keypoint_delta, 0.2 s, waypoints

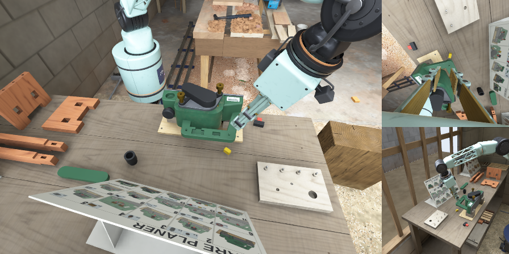R 136 398 355, -27 93 25, -67 1 -74, 32. Camera 582, -3 77 64, 100 4 0

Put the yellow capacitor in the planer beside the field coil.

R513535474486492511486492511
